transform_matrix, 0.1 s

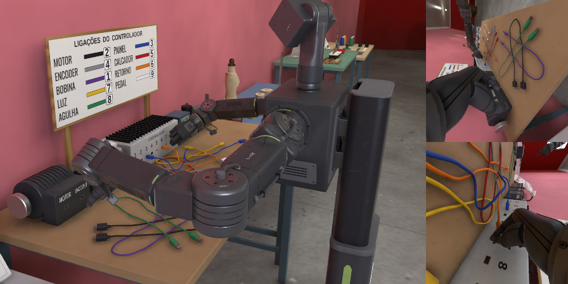R 640 -351 50, 74 5 -67, -6 100 1, 0, tips 6 40 103, 15 36 103, 5 36 62, -8 34 55, -18 33 50. L 450 369 168, 57 -5 -82, 8 100 0, 17, tips 13 -18 105, 13 -60 106, 6 -36 62, -8 -33 56, -18 -33 50. Base. Camera -175 1148 652, 37 -87 -33, -92 -40 2
right matrix: -0.674 -0.057 0.737 0.640 -0.030 0.998 0.050 -0.351 -0.738 0.011 -0.674 0.050; gripper: 0.000; thumb: 0.006 0.040 0.103; index: 0.015 0.036 0.103; middle: 0.005 0.036 0.062; ring: -0.008 0.034 0.055; little: -0.018 0.033 0.050
left matrix: -0.816 0.083 0.572 0.450 0.069 0.997 -0.046 0.369 -0.574 0.002 -0.819 0.168; gripper: 0.017; thumb: 0.013 -0.018 0.105; index: 0.013 -0.060 0.106; middle: 0.006 -0.036 0.062; ring: -0.008 -0.033 0.056; little: -0.018 -0.033 0.050
base: 0.000 0.000 0.000

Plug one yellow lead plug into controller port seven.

right matrix: -0.681 -0.040 0.731 0.627 -0.021 0.999 0.034 -0.361 -0.732 0.008 -0.681 0.061; thumb: 0.012 0.034 0.105; index: 0.013 0.044 0.105; ring: -0.008 0.034 0.056
left gripper: 0.018; middle: 0.006 -0.037 0.061
